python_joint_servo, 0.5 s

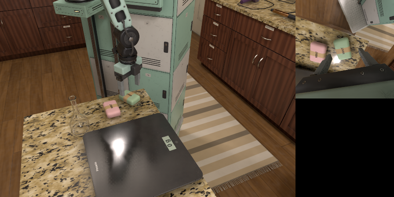R joints -40 57 21 124 -86 18 61, 427 200 62, 0 0 -100, -97 25 0, 84. Torso joints 868. Camera 1084 568 587, -72 -32 -61, -40 92 -1
arm.servo_j([-0.698, 0.992, 0.370, 2.158, -1.492, 0.321, 1.073])
arm.gripper.move(0.084)
torso.move(0.868)

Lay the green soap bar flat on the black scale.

arm.servo_j([-0.724, 1.099, 0.317, 2.099, -1.687, 0.295, 1.260])
